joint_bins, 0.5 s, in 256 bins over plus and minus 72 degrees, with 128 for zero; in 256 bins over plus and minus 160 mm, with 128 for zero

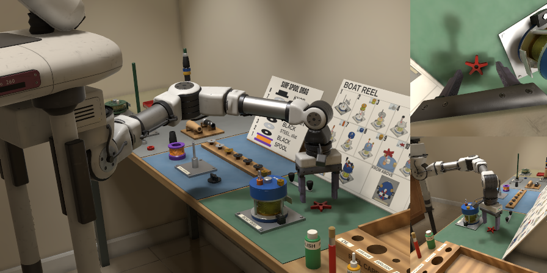R joints -18 97 96 85 82 85 56, 767 -234 37, -1 1 -100, -85 53 1, 76. Torso joints 595. Camera -443 -1269 744, 60 74 -31, 76 -65 -8

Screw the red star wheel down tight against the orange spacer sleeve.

128 127 129 128 129 127 126 175 128
